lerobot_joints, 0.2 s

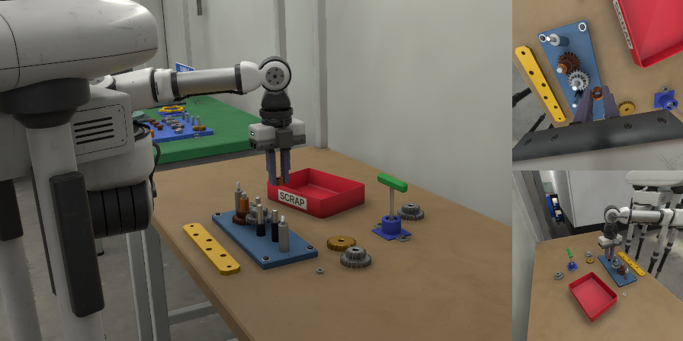R joints -74 105 81 111 73 93 65, 668 124 941, 0 0 -100, 97 -25 0, 18. Torso joints 557. Base. Camera -105 -815 1340, 58 76 -30, 79 -62 -5
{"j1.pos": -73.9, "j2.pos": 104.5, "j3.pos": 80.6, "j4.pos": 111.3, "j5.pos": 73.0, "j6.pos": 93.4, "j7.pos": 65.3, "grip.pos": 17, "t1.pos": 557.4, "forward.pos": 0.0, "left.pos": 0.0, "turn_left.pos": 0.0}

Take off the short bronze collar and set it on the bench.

{"j1.pos": -68.1, "j2.pos": 103.0, "j3.pos": 84.6, "j4.pos": 106.7, "j5.pos": 76.2, "j6.pos": 91.3, "j7.pos": 65.0, "grip.pos": 8, "t1.pos": 557.4, "forward.pos": 0.0, "left.pos": -0.1, "turn_left.pos": 0.0}
